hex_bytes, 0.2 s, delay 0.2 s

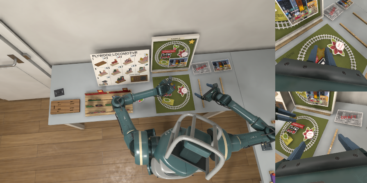R 470 1277 407, -42 71 57, 80 -2 61, 110. L 259 1318 466, 53 71 46, 65 0 -76, 25. Base. Camera 1398, -1 96 29, 100 1 0

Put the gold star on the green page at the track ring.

800800800800800800007800800800800800800D25827642876
